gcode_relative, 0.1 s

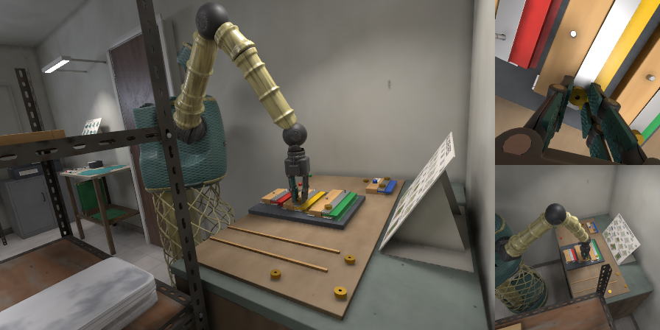R 584 -497 83, 0 1 -100, 95 -31 0, 23. Camera 563 -1425 404, -17 97 -19, 98 15 -12

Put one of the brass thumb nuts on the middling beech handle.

G91 G1 X0.1 Y0.0 Z0.0 A0.0 B0.0 C0.0 S0.0
